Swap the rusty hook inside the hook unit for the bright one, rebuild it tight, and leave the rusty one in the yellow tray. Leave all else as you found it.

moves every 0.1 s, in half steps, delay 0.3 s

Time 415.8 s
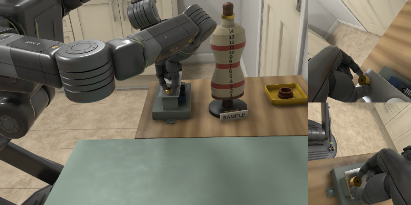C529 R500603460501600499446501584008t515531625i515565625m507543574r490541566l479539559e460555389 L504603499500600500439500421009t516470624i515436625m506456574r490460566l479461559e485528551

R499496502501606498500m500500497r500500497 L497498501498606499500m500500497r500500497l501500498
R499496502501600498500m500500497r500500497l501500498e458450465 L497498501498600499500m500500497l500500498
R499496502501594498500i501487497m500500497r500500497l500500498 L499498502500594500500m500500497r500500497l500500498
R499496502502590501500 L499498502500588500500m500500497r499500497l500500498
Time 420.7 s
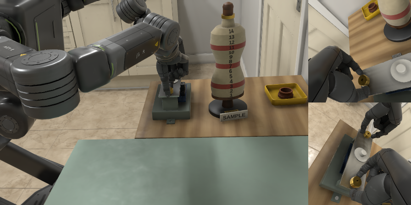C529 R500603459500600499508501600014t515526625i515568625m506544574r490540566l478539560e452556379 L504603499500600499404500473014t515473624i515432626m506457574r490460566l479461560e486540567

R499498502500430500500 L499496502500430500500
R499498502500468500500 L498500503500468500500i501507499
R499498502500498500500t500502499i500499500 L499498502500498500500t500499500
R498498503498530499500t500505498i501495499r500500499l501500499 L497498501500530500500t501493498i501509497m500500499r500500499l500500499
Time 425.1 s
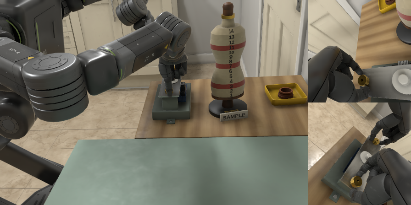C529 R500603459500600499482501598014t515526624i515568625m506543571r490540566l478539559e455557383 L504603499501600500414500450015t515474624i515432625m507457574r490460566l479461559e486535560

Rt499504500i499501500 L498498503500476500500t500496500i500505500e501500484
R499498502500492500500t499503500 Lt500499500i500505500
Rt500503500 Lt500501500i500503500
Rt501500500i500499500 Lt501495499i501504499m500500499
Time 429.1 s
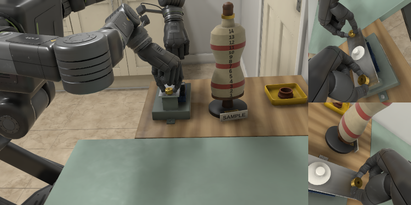C529 R500603460500600501591500459009t515530624i516564624m506545562r490543556l478542551e463551392 L505603499499600499508501600009t515469624i515436626m507455563r490457556l478458551e476548592

R499500497499442502500 L499500502501442498500t500503500i500497500e485464517
R499498497500426500500t500502500 L500498500501424498500
R497498498500420500500i500499500e450498441 L498496499500420500500
R497498498500418500500i500497500 L497496498500420500500e495484504
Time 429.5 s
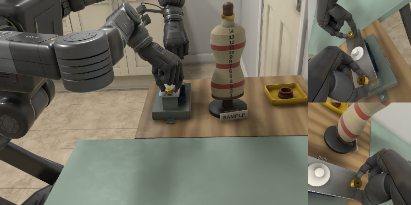C529 R500603460499600500596501473011t516529624i516565624m506545562r490542556l478542550e460551389 L504603499500600499493501600013t515472624i515433626m507455563r490457556l478458551e475546594

R498498499500418500500t500503499 L497498498500418500500m500501505r500502503l500501503
R500498500501414498500 L498498499500412500500m500501506r500502507
R498498499503408499500t499503499i500497499e460492466 L501498498500408500500i500501499m500500506r500500505
R499498497502404501500 L501496498498406499500m499500504r500500503l501502503
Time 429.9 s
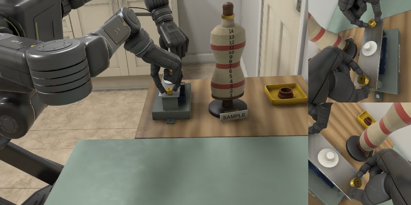C529 R500603460499600499597501524010t516530624i516565625m506545562r490542556l478542550e451551379 L504603499500600500444500583015t515473624i515432626m507456564r490458557l478459552e473541595

R499496497502406501500i501497499 L499496497498406499500i500501500m499499504r500500502l501502503
R500498500501406498500t499503499i501496499 L498498499500406500500m500500502l501501503
R499498502503406499500i501495499 L498498499500404500500m500500502r500500502l500500502e539490411
R499498502501404498500 L497498501502402501500m500500502r500500502l500500502
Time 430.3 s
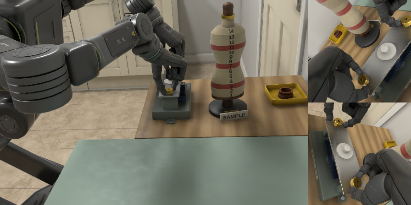C529 R500603460499600499567501574010t516530624i516565624m506545562r490542556l478542550e446550374 L504603499500600499407500538014t515474624i515432625m506456570r490459562l479461556e478541587

R497498501500398500500 L499498502502398501500
R497498501500390500500t499503499i500495499 L497498501502392501500m500500502l500500502e523476392
R497498501500386500500i501494499 L497500501502388501500r500501501e508438385
R497498501500384500500t499500500i499500500m500499505r500499504l500498504 L497496501503386499500i500502500e498426390
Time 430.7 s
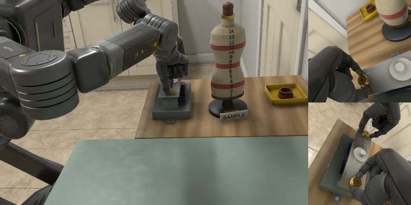C529 R500603460500600499511501599009t516530624i516565625m506545562r490542556l478542550e450555377 L504603499500600499403500476014t515474624i515432626m506456573r490459565l479461559e485540571

R497498501500408500500t500503500i500498500m500498511r500498509l501497508 L497496501500408500500t500496501i500506500e496458420
R497498501500442500500t500505499i500496499m500499507r500499506l501498505 L497496501500442500500i500506500
R499496502500478500500i501495499m500500501r500501501l501500501 L499498502500478500500t500496500i501507500
R498498503500504500500t500505499i501494499m500500497r500500497l500501498 L498498503500504500500t500494499i500501499
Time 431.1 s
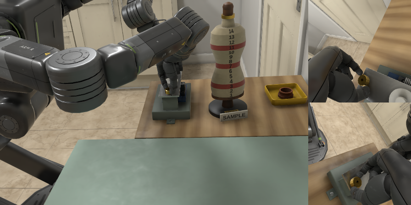C529 R500603460500600500444500583009t515530624i515565625m507544567r490541560l478540554e461557390 L504603499500600501441501419013t515473624i515434626m506456574r490460566l479461560e486530552

R498498503500542500500t500506499i501493499m500500497r500500497l500500498 L497498501500542500500i501506498l500500499
R497498501498580499500i501493498m500500497r500500497l500501498 L499498502500578500500t501489497i502512496m500500498r500500498l501499498
R498498499498606499500t500508498m500500497l500501498 L499498502500604500500t501485496i503518495m500500497r500500497l501500497e488482573
R499498502498612499500t501509498i501492498m500500497r500501498l500501498 L499498502500614500500t501485495m500500497l501499497
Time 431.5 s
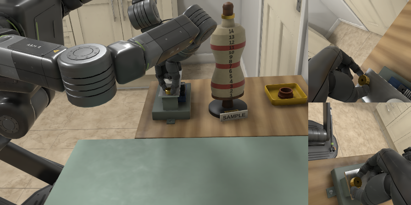C529 R500603460500600500443500582008t516530624i516564625m507544568r490541560l479540555e461558390 L504603498500600500442501418009t515470625i515436626m506456574r490460566l478461560e486530551

R499498502501610498500t502510498i501491498m500501498r500501498l500501498e444474442 L497498501500612500500i502516495m500500497r500500497e479490595
R499498502501604498500t503511497i501490497m500501498 L497498501500602500500m500500497r500500497l500500498
R500498500503598499500r499501498 L497498501498596499500m500500497l500500498e474508595
R499496502502594501500 L497498501497594501500m500500497r500500497l500500498
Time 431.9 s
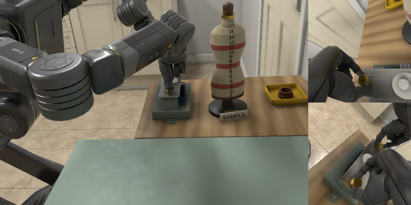C529 R500603460500600499509501600008t514531624i516564625m507544564r490541558l478541552e450556378 L504603499500600501403501475007t516469624i515437626m507456571r490460563l479460556e483527566

R499496502500594500500r499501499l500500499e491488492 L496498502499594502500e466510585
R499498502500592500500 L497498501500592500500m500500497r500499497l500499498
R499498502501592498500t502512496i501489497 L497498501500590500500e470498552
R500496500501588498500t502514496i501488497 L496498502499588502500m500500497l500499498e473486535
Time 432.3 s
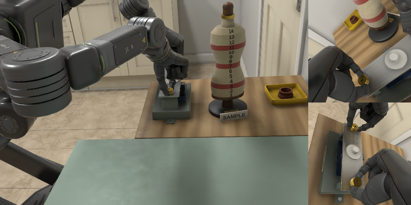C529 R500603460499600499565501576008t515531624i516564625m507545563r490542556l478542551e446550373 L504603499500600500407500535007t516469624i515437626m507456567r490460559l479460554e477529583

R499496502498582499500 L496498502499580502500r499499499l500499498
R500498500498574499500 L497498501499572502500
R500496500498570499500i502488496 L498498499500566500500t501487496m500499499r499499499e504542517
R500498500500572500500 L498498499500572500500e512586522
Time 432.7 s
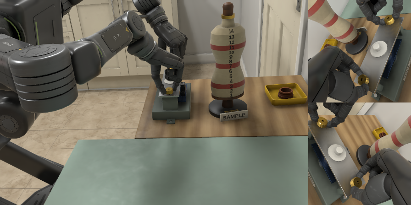C529 R500603460499600500596500529007t515532624i515564625m507545563r490543556l478542551e450551377 L504603499500600500441500580007t515468624i515436626m507456564r490459557l478459552e472527590

R500498500500578500500 L497498501499576502500e518612516
R500498500500578500500t502511497i501491497e548496563 L497498501499578502500t501490497i502513496r500499499e522606499
R500496500500562500500t501504499i500497499 L497498501499562502500t500497499i501505499r500499500
R498496499500538500500t501500500i500501500 L496498500500540500500t500501500i500499500r500500501
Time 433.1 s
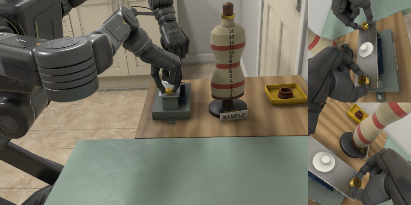C529 R500603460500600500599500483008t515531624i516563625m507545563r490543556l478542551e458551386 L504603499500600500482500598008t515469624i515437626m507455563r490458556l478458551e474540594

R498498499500518500500t501500500i500502501 L496498500500520500500t500501500i500499500r500501500
Rt501499500i500503501 Lt500502500i500499500
Ri500502500 Lt500502500i500498500
Ri500500499 Lt501504500i500497500
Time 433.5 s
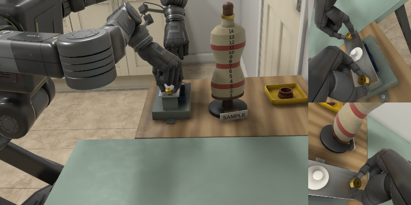C529 R500603460500600500589500454010t514529624i515564625m507545563r490543556l478542551e463550393 L504603499499600499512501599011t515470624i515435626m507455563r490458557l478458551e476549592

R497498501 Lt501502500
Lt500501500m500500502r500501502l500501504
R497498501500496500500t500500499 L500498500501496498500i500500499m500502507r500501506l500501503
R497498501500488500500 L497498501501488498500m500501508r500501505l501502506
